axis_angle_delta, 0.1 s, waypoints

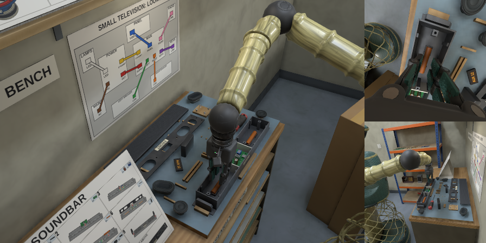R 654 -21 85, 0 1 -100, 93 -38 -1, 22. Base. Camera 631 727 897, 15 -77 -62, -98 -18 -1

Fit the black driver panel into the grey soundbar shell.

position: 1.0 -0.4 1.8; rotation: -0.03 0.01 -1.00 7.3; gripper: 2.5
base: 0.0 0.0 0.0
